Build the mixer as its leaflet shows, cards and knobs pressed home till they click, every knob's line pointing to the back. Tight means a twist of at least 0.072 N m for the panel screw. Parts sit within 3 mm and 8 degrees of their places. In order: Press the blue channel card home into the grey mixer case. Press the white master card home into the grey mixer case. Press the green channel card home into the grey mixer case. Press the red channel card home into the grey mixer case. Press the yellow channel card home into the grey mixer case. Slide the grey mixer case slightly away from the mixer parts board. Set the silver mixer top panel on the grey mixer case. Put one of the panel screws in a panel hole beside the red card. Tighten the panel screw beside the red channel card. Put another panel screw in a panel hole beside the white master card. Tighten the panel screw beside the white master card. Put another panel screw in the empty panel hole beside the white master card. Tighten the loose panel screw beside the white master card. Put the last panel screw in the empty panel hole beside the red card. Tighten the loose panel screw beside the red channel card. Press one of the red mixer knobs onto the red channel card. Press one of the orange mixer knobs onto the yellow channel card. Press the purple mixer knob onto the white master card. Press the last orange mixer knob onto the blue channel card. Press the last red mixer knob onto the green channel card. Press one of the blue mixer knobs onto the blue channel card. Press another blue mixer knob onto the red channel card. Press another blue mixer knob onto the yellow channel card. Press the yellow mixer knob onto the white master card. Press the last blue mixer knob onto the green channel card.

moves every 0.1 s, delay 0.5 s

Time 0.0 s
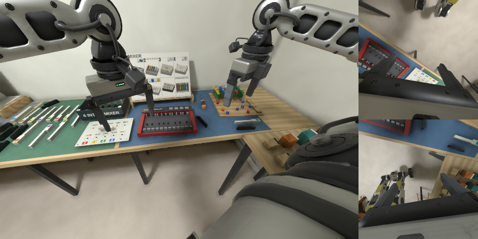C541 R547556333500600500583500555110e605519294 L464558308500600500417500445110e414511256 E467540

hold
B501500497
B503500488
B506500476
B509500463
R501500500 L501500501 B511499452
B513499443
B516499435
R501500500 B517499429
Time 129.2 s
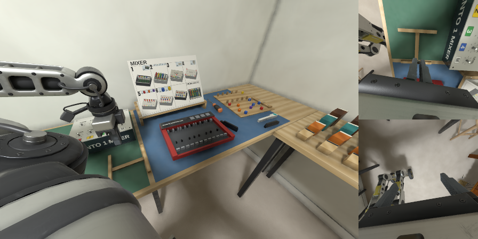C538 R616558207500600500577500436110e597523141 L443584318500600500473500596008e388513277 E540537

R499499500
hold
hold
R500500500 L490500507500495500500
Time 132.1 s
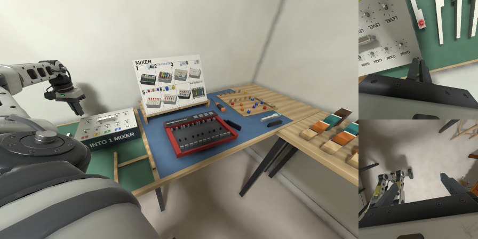C538 R616558207500600500577500436110e596522140 L372590369500600500400500509008e394527301 E540537

L500502500500547500500
L500501500500558500500
L501501500500560500500
L501501500500560500500
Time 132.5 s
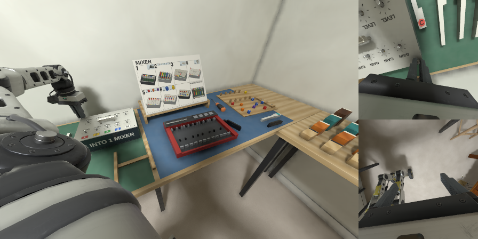C538 R616558207500600500577500436110e596522140 L372594369500600500401500510008e395528302 E540537

L501501500500560500500e498505498
L501501500500560500500
L501501500500560500500
L501501500499560500500
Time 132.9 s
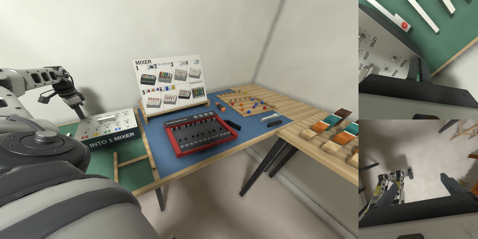C538 R616558207500600500577500436110e596522140 L372595369500600500436500577008e395528302 E540537

L501501500499560500500
L501501500500560499500
L501501500500560499500
L501501499500560500500
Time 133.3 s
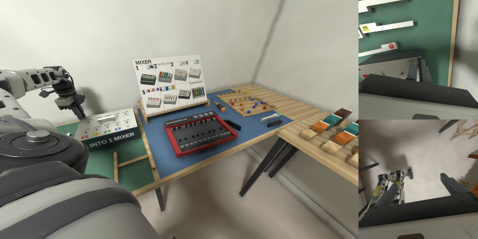C538 R616558207500600500577500436110e596522140 L372595369500600500508500600008e394529301 E540537

L500501499500560500500
L500501499499560500500e500503500
L500501499499560500500
L500501500500560500500
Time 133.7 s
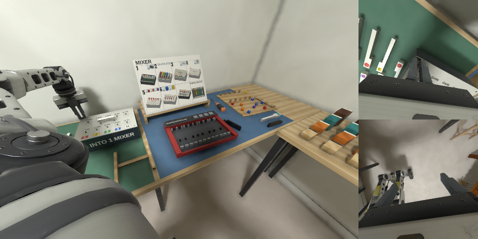C538 R616558207500600500577500436110e596522140 L372595370500600500582500558008e394529302 E540537

L500501499500560500500
L500501499499560500500
L500501499499559500500
L500501500500559500500e499504500
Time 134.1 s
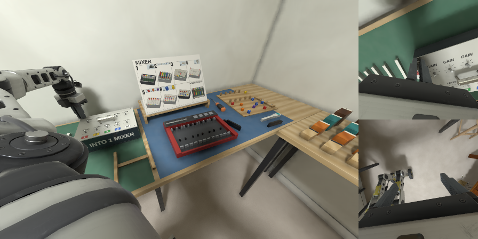C538 R616558207500600500577500436110e596522140 L372595369500600500597500474008e394529301 E540537

L500501500500560500500
L500501500500560500500
L500501500500560500500
L500501500500560500500
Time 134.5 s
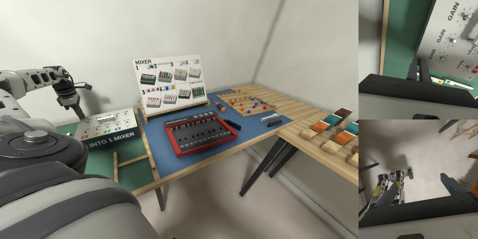C538 R616558207500600500577500436110e596523140 L372595369500600500531500405008e394529301 E540537

L500501500500556500500
L500501500500536500500
hold
hold
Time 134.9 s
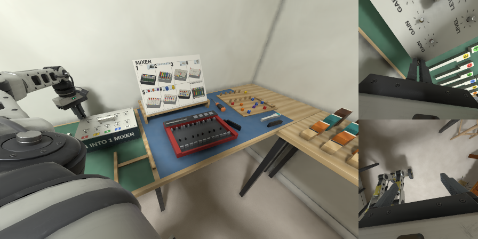C538 R616558207500600500577500436110e596523140 L372595369500600500457500410008e394530301 E540537

hold
L500500500500475500510
L500500500499450500509e500504500
L500501500500440500500
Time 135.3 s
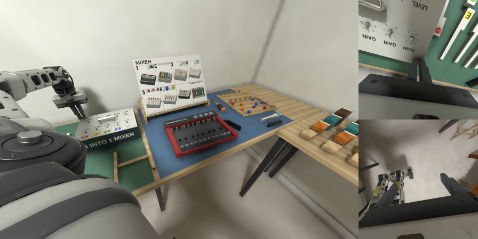C538 R616558207500600500577500436110e596523140 L372595369500600500411500455008e394530301 E540537

L500500501500440500500
L499500500500439500500
L500500500500439500500
L500500500500439500500
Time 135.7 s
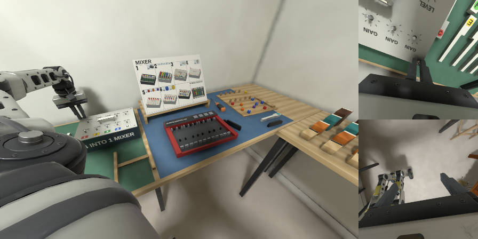C538 R616558207500600500577500436110e596523140 L372595369500600500432500427017e394531301 E540537

L500499500500439500500
L500500500500439500500
L500500500500439500500
L500500500500439500500e499502499
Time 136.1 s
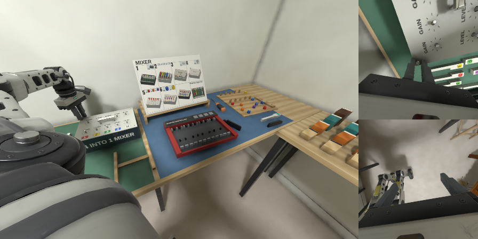C538 R616558207500600500577500436110e596523140 L372595369500600500503500400017e394531301 E540537

L500500500500440500500
L500501500500440500500
L500501500500439501500
L500501500500439500500
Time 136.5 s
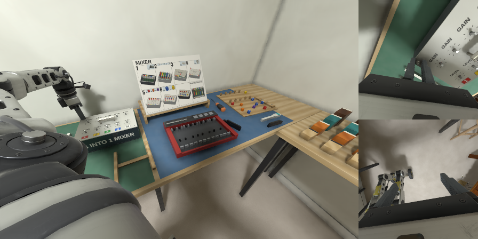C538 R616558207500600500577500436110e596523140 L372595369500600500586500449017e394530302 E540537

L500500500500439500500
L500500500500439500500
L500500500500440500500
L500500500500440500500e499503500
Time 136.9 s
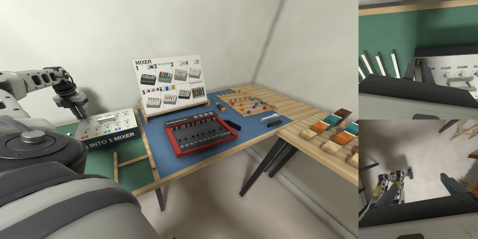C538 R616558207500600500577500436110e596523140 L372596369500600500597500524017e394530301 E540537

L500500500500439500500
L501500501500439500500
L500500500499439500500
L500500500500440500500
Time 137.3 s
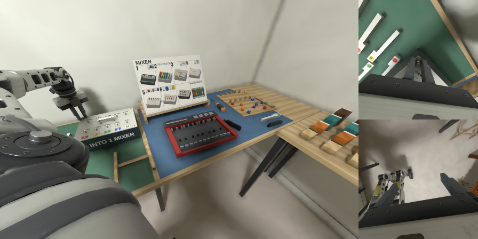C538 R616558207500600500577500436110e596523140 L372596369500600500542500591017e394529302 E540537

L500500500500440500500
L500500499500439500500
L500500500500447500483
L500500500500489500500
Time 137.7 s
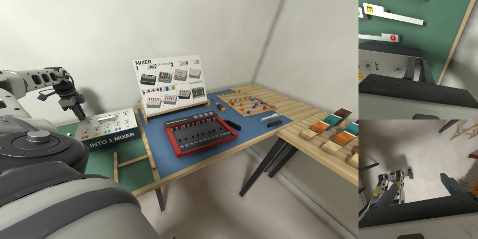C538 R616558207500600500577500436110e596523140 L372596369500600500446500584017e394529302 E540537

L500500500500534499500
L500500500500556499500e499505499
L501500500500560500500
L501500500500561500500
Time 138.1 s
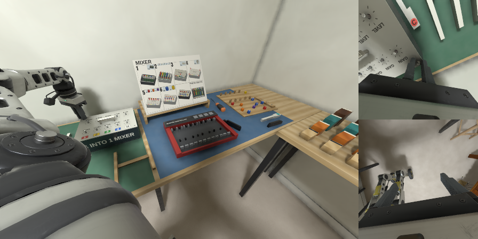C538 R616558207500600500577500436110e596523140 L372596369500600500403500523012e395528302 E540537

L501500500500561500500
L501500500500561500500
L501500500500561500500
L501500500500561499500
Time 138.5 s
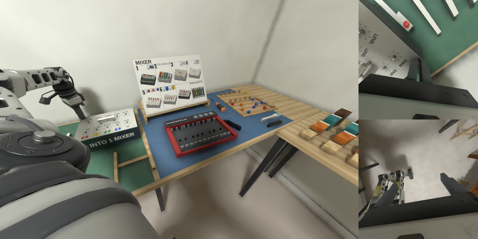C538 R616558207500600500577500436110e596522140 L372596369500600500423500564008e395528302 E540537

L501500500500561499500
L501500500500561500500e498505498
L501500499500561500500
L501500499500560500500
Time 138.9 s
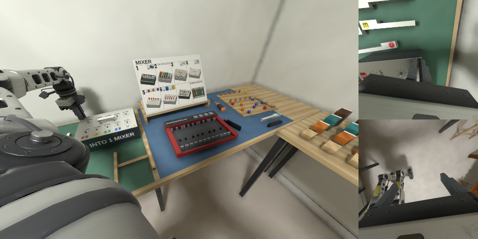C538 R616558207500600500577500436110e596523140 L372596369500600500513500599008e395529302 E540537

L501500499500560500500
L501500499500561499500
L500500499499561500500
L500499499499561500500
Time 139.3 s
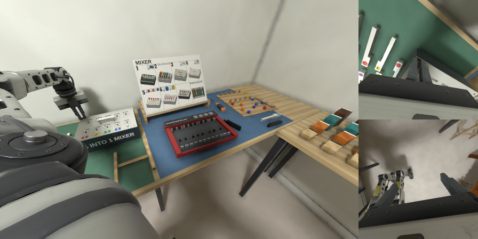C538 R616558207500600500577500436110e596523140 L372596369500600500579500561008e394530302 E540537

L500499499500561500500
L500499499500561500500
L500499499500561500500e499503500
L500499500500560500500
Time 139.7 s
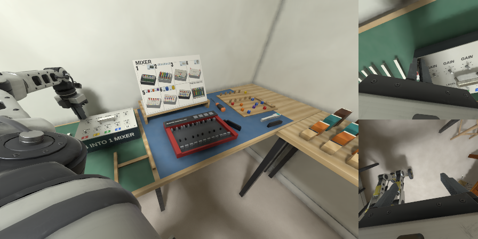C538 R616558207500600500577500436110e596523140 L372596370500600500594500466008e394530301 E540537

L500499500500560500500
L500499500500561500500
L500499500500561500500
L500499500500561500500
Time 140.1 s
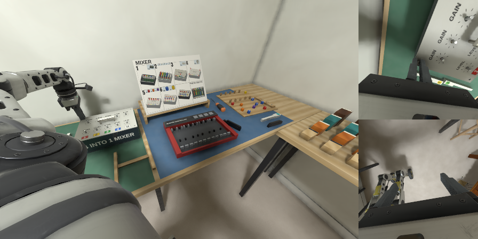C538 R616558207500600500577500436110e596523140 L372596369500600500543500410008e394530301 E540537

L500499500500557500500
L500499500500536500500
L500499500500513500500
L500499500500502500500
